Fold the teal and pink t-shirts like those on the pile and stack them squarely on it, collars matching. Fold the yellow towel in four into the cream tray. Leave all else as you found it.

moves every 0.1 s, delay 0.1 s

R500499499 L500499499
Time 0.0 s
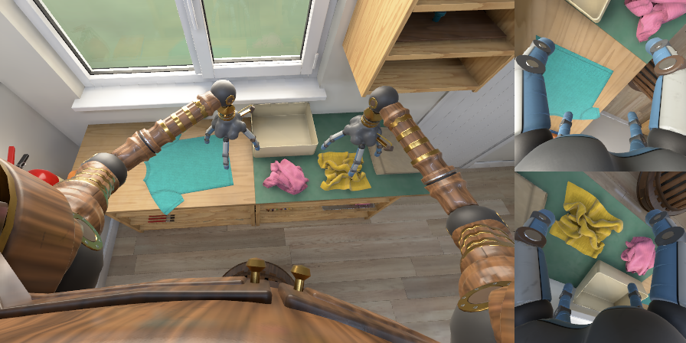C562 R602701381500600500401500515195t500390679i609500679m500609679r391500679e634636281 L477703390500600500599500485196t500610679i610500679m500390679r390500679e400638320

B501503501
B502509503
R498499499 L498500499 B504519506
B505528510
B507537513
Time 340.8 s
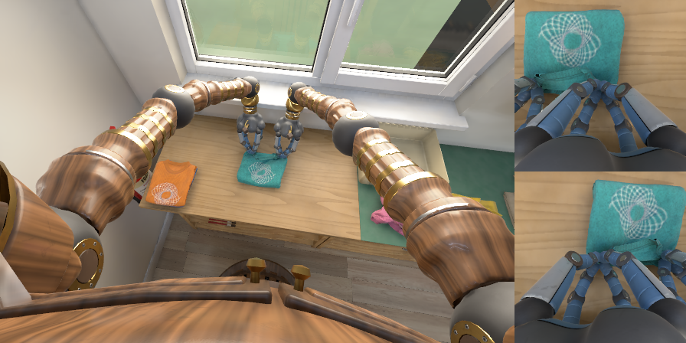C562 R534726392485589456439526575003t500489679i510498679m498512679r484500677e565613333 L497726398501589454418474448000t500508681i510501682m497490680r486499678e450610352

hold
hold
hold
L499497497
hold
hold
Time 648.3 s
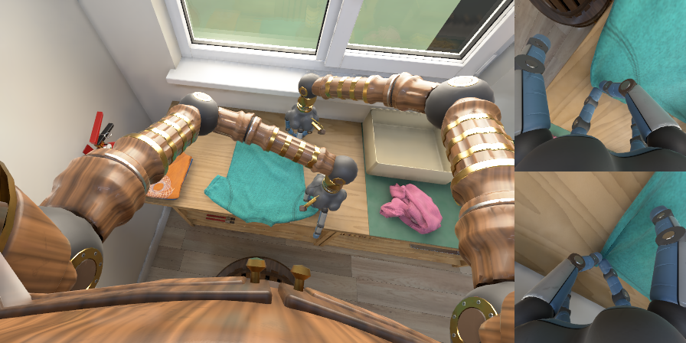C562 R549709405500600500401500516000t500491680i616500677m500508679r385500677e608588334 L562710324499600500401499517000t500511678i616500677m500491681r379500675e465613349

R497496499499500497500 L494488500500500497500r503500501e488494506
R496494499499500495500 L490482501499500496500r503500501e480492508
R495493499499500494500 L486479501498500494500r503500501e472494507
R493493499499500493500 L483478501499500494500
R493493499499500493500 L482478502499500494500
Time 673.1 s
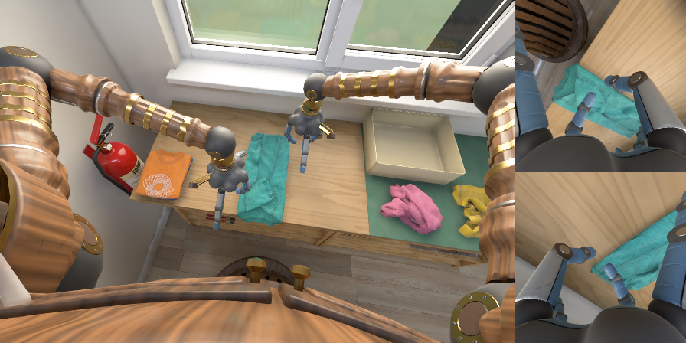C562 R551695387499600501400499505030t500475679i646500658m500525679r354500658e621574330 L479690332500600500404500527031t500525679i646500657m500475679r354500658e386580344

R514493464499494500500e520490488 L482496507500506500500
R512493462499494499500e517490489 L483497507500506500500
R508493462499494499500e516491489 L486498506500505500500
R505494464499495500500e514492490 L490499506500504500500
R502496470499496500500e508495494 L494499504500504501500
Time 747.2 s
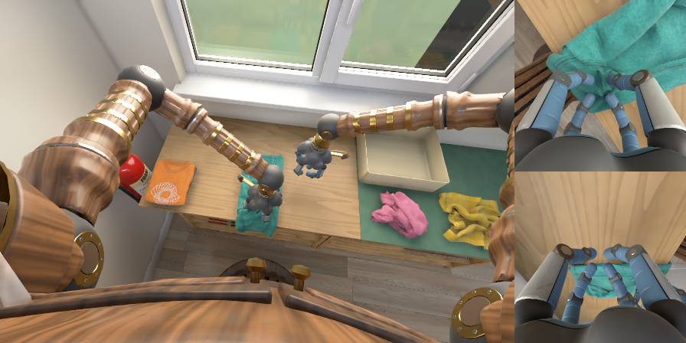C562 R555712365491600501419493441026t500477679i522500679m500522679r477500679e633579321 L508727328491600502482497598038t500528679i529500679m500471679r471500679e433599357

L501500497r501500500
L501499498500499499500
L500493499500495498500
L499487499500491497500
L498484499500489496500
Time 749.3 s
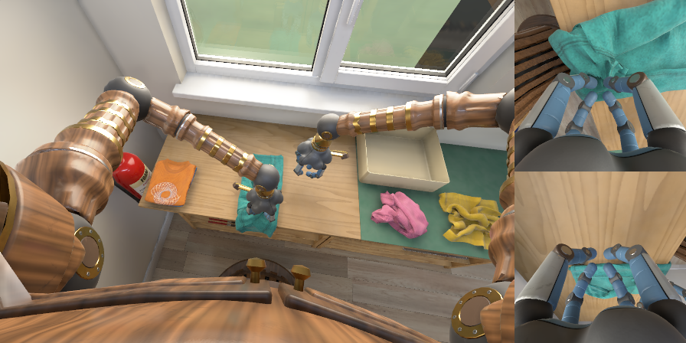C562 R555712365491600501419493441026t500477679i522500679m500522679r477500679e633579321 L511725325500600500457500590027t500524678i523500678m500477678r478500678e424605353

L500512498
L500508498
L499504499e503500501
hold
hold
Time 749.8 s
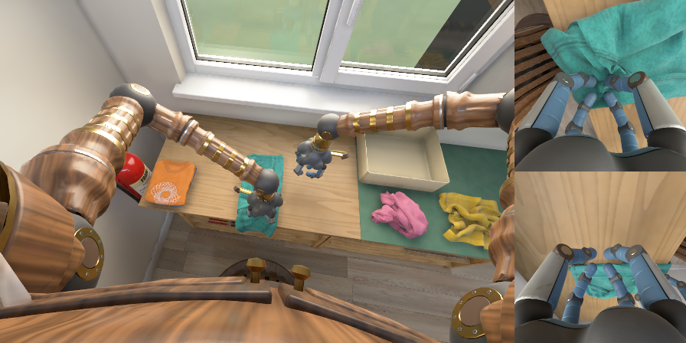C562 R555712365491600501419493441026t500477679i522500679m500522679r477500679e633579321 L511730325500600500457500590029t500525679i524500679m500476679r476500679e426608352

hold
hold
Lt500495500i496500500m500505500r505500500
hold
Lt500495500i495500500m500505500r506500500
Lt500495500i495500500m500505500r506500500
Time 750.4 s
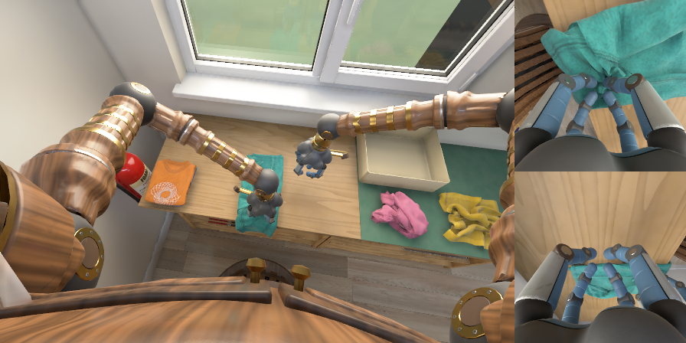C562 R555712365491600501419493441026t500477679i522500679m500522679r477500679e633579321 L511730325500600500457500590021t500520679i521500679m500480679r479500679e425608352

Lt500495500i495500500m500505500r506500500
Lt500494500i495500500m500506500r506500500
Lt500494500i494500500m500506500r506500500
Lt500494499i494500499m500506499r507500499
Lt500493499i493500499m500506499r508500498
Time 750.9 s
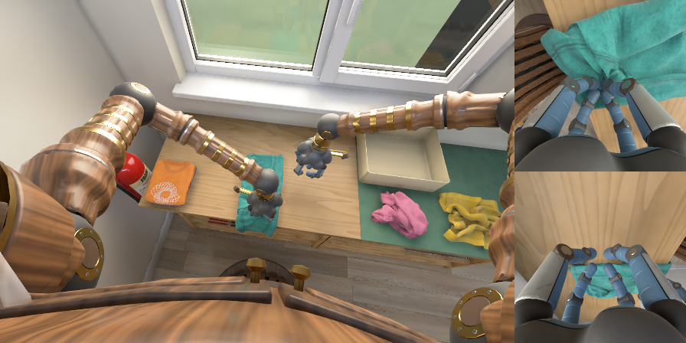C562 R555712365491600501419493441026t500477679i522500679m500522679r477500679e633579321 L511730325500600500457500590007t500513680i515500680m500487680r486499681e425608352

Lt500492499i493500499m500506499r510501500
Lt500498499i493500499m500507501r504501498
Li490500500m500508501r504502496
L500500499t500495497i494501497m500509499r507502496
Lt500484492i481500487m500518487r524501489
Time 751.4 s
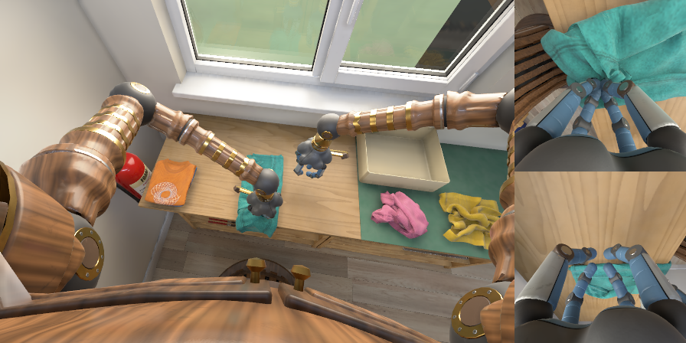C562 R555712365491600501419493441026t500477679i522500679m500522679r477500679e633579321 L511730325500600500457500590001t500511680i512501683m500491683r486500682e426607352

Lt500476486i468499475m500532474r538500478
Lt500471480i459499466m500539464r545500466
Lt500473481i459500467m500539466
Li460501468m500539468r545501466
hold
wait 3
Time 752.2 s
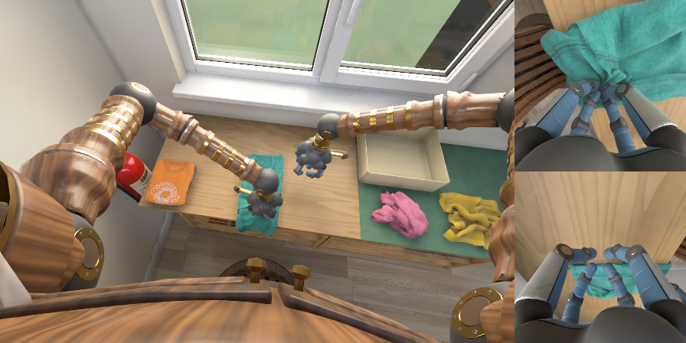C562 R555712365491600501419493441026t500477679i522500679m500522679r477500679e633579321 L511730325500600500457500590000t500506678i511499681m500491681r490499682e426608352

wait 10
L500497499500501500500
L500493498500503500500
L501490496500505500500
L503489494500507501500
L506493492500511503500
L508498491500514506500
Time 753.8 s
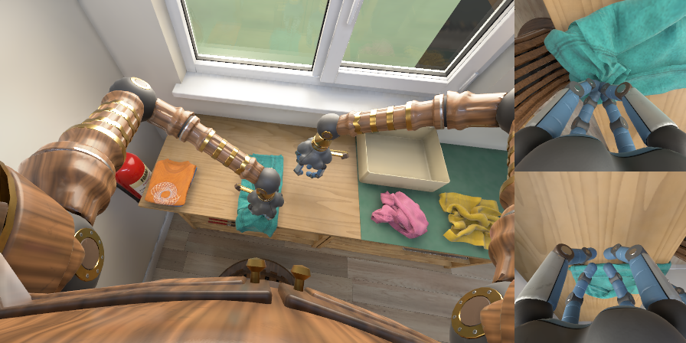C562 R555712365491600501419493441026t500477679i522500679m500522679r477500679e633579321 L512726323499600500466499594000t500506678i511499681m500491681r490499682e430604355

L508500492501512506500
L506500494501508505500
L503500496500504502500
hold
hold
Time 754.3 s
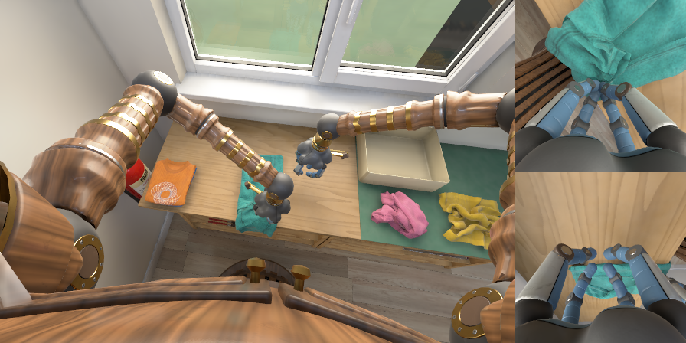C562 R555712365491600501419493441026t500477679i522500679m500522679r477500679e632579321 L515726320492600502482497598000t500506678i511499681m500491681r490499682e440603356

L498500499500500500500t500478485i464501473m500535473r538501470
L499500499
Lt500477485
L500499499t500480487i467501476m499533476r535501474
Lt500486491i476500484m499524483r527501482
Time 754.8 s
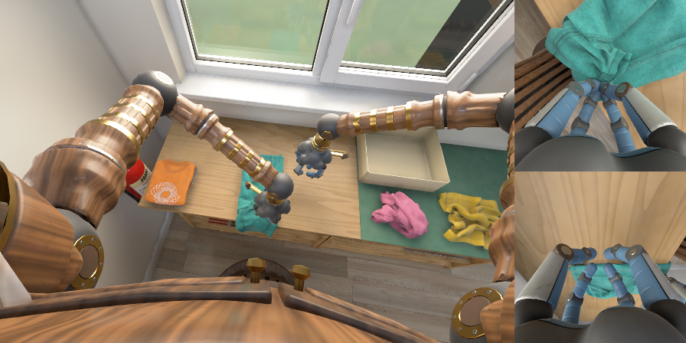C562 R555712365491600501419493441026t500477679i522500679m500522679r477500679e633579321 L515726320492600502482497598000t500506678i511499681m500491681r489498682e440603356

Lt500492495i485500490m498516490r518501489
Lt500497497i492500494m498508494r510500493
Lt500499498i494500496m498507495r509500494
Ri501500500m500501500
R499500500t500494500i506500500m500506500r494500500 L497495500500499499500t500501499i496500497m499504497r506500496
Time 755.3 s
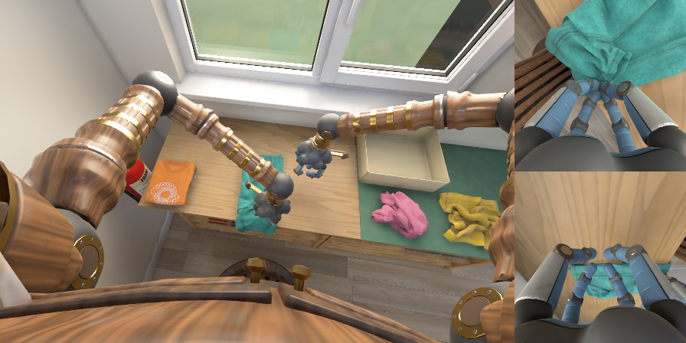C562 R555712365491600501419493441026t500477679i522500679m500522679r477500679e633579321 L515726320492600502482497598000t500507678i513498680m500489680r487498681e440603356

R498500503 L494488503500498497500t500511501i506500499m499493499r495500498
R496500506 L491482507500496496500t500520501i515500499m499482500r485500498
R494500508 L488479510499494494500i517499500m499480500r482500499
R493500510 L485482514499494494500t500512500i513500500m500486500r486500500
R492501512 L483489519499494496500i506500500m500494500r494501500
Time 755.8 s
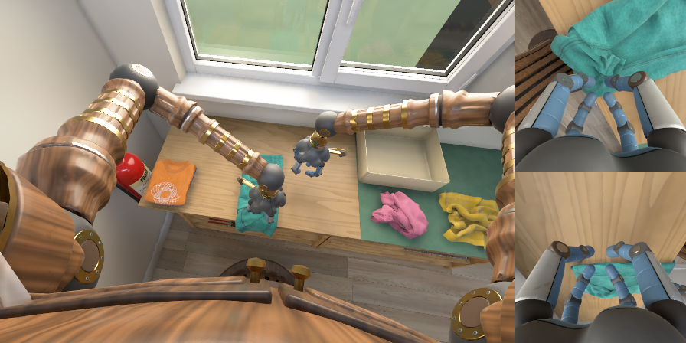C562 R553713368491600501419493441037t500471679i528500679m500528679r472500679e631580322 L511718324499600501474499597034t500526679i527498679m499473679r473499679e430598357

R491501511 L484494524499494498500
R490501511501501499500 L485496528500494499500i500501500m501500500e479486499
R490502510 L485497532500494498500i499501500e480486498
R489502510501500500500 L484497534499494498500t500499500r501500500
R489502510 L485497535500495498500m500501500
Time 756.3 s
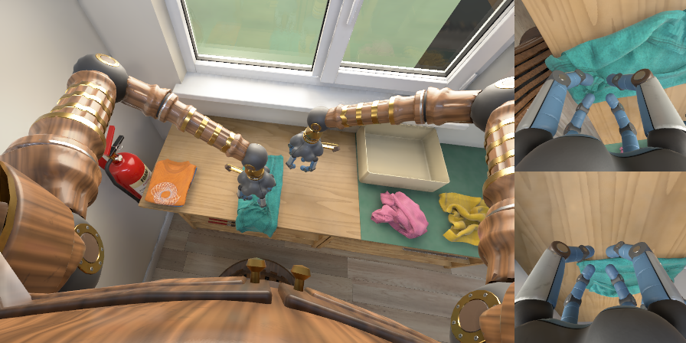C562 R548714374492600502419494442037t500471679i528500679m500528679r471500679e625582326 L503716339503600500464502593040t500530678i530499679m500470679r470499679e415591355

R489501510501500500500e487504507 L486498537500495498500i499501500r501501500
R489502510e485504508 L488498537500494499500
R489502510501500500500 L490498537500494499500
R489503510 L491499536500495498500
R490503510501500500500 L493500534500495498500
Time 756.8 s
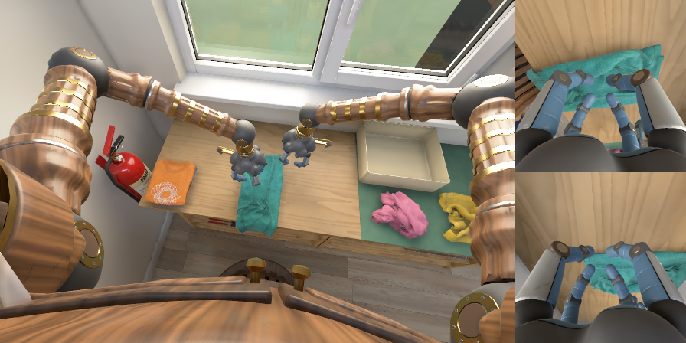C562 R542716381492600503419495442037t500471679i528500679m500528679r471500679e617585330 L496715362507600499453504588039t500529678i529500679m500471679r471500679e405586353

R491504510 L494501533501495499500e502499501
R491504510501500500500 L495503533501496500500
R491505510 L496506534501496500500
R491506510501500500500 L498508534502496499500
R491506509 L498508532502496499500
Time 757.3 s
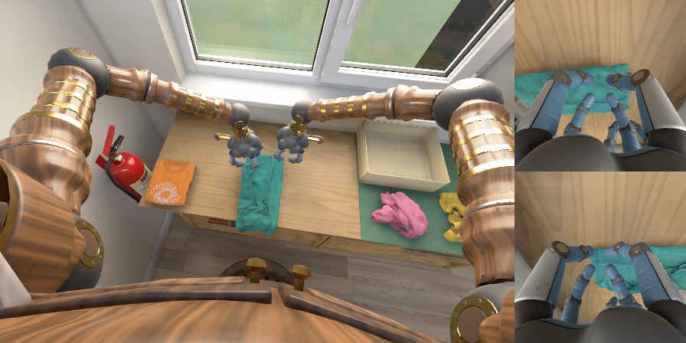C562 R537719387492600503419495442037t500471679i528500679m500528679r471500679e612588332 L494717380508600500447504584039t500529678i529500679m500471679r471500679e406586353

R492505508502500500500 L499508529501496499500e511509502
R494504506 L500507523501497499500
R496503505 L500505518
R497502503 L500503511501499500500
L501501503501499500500
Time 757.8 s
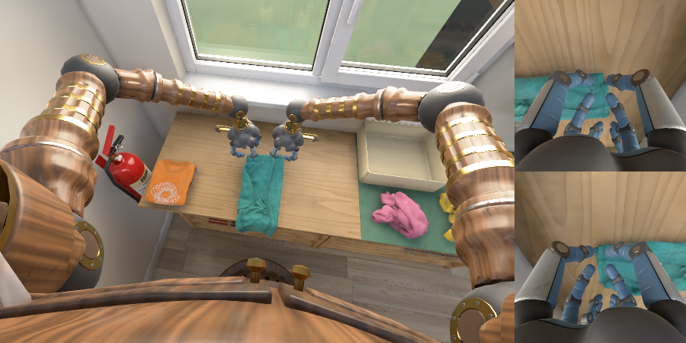C562 R533721391492600505419496441037t500471679i528500679m500528679r471500679e606592333 L493721394509600501442504581039t500529678i529500679m500471679r471500679e410591353

L501499499
hold
hold
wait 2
R501499499 L502499498
hold
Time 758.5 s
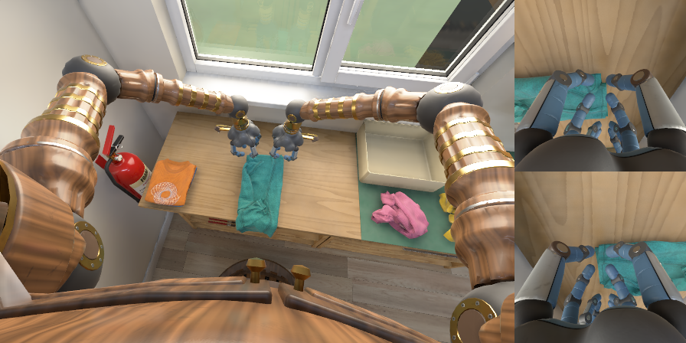C562 R533722392492600505419496442037t500471679i528500679m500528679r471500679e606592333 L493721394509600502442504581039t500529678i529500679m500471679r471500679e410591353

hold
R501499498e495500502 Lt500501501r501500500
R502499498 L503499498t500499500i497500499m500503499r503500499
R502499499500500501500 L506499496t500492496i487500494m500513494r513500494
R503499498500500502500 L510500494t500498499i497500499m500503499r503500499
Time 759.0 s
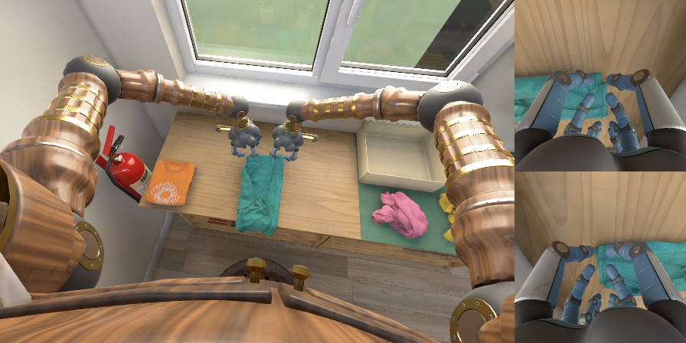C562 R534722392492600505419496441037t500471679i528500679m500528679r471500679e606592333 L495722394509600502442504581036t500528679i527500678m500473678r473500678e411592354

R505499498501500502500 L512500493499500500500t500493497i490500495m500510495r510500495
R506499497501500503500 L513500492499500499500t500503502i505500503m500495503r494500503
R506499497500500503500 L513500492t500499500i499500500m500501500r502500500
R506499498500500503500 L513501491t500494497i491500496m500509496r509500496e512503503
R506499498501500503500 L512502491499500500500t500502502i505500502m500496502r496500502
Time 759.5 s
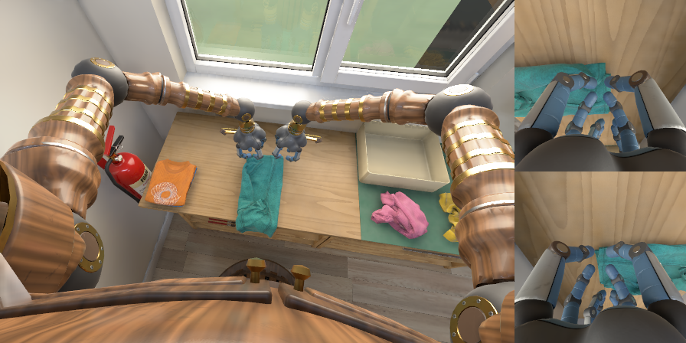C562 R536722391487599506419492442037t500471679i528500679m500528679r471500679e611592331 L501722390510599501442505581026t500524677i521500676m500478676r479500676e415593355

R508499497501500503500 L513503491499500501500
R509499497501500504500 L513505490499500502500
R508499498501500504500 L510507491499500503500m500496502
R506500498 L506509494i501500501
R502500499500500501500 L503511497500500501500
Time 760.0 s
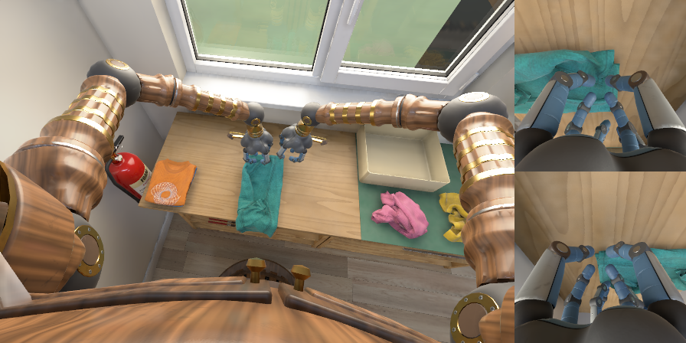C562 R540722391481598507420489441037t500471679i528500679m500528679r471500679e617594327 L507725386508600499442505581033t500526679i526500678m500474679r474500679e421595356

R499500499 L500511498501500501500
L499509499501500501500
R499500498 L499508499
hold
hold
